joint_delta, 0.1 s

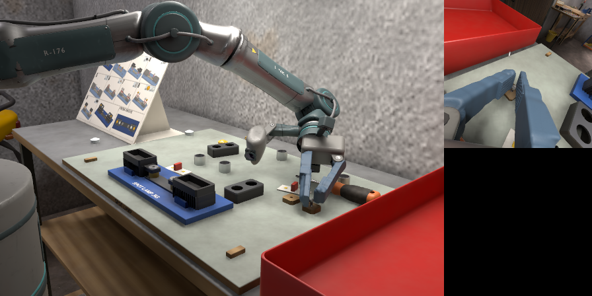R joints 23 74 49 -48 99 -45, 529 -408 45, -74 -48 -47, -55 83 0, 7. Torso joints 133. Base. Camera -69 -811 362, 65 69 -30, 73 -68 0

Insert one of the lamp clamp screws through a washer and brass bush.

R500495500500503497498 B500500500
